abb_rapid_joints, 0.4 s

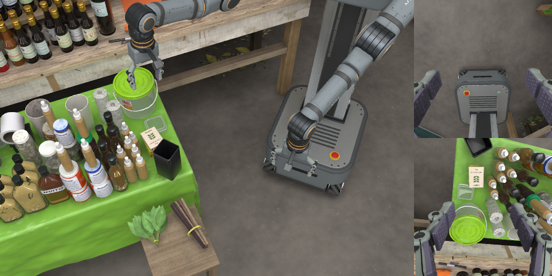R joints 67 29 41 11 -105 -78, 631 -498 1001, 9 -4 -100, 82 -57 9, 75. L joints 60 -21 11 -11 -72 22, 605 -11 750, 1 0 -100, 0 -100 0, 106. Torso joints 697. Camera 1440 84 2056, -52 -25 -81, -40 92 -3
T_ROB_R: MoveAbsJ [67.3,28.9,41.0,11.5,-104.8,-78.1], vmax, fine, tool0;
T_ROB_R: g_MoveTo 75.0;
T_ROB_L: MoveAbsJ [59.6,-21.3,11.1,-11.2,-72.0,22.0], vmax, fine, tool0;
T_ROB_L: g_MoveTo 106.0;
Set_torso [697.0];

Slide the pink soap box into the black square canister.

T_ROB_R: MoveAbsJ [68.1,28.9,40.6,11.1,-105.2,-78.3], vmax, fine, tool0;
T_ROB_L: MoveAbsJ [60.2,-21.4,10.9,-11.0,-72.9,22.0], vmax, fine, tool0;
Set_torso [649.2];
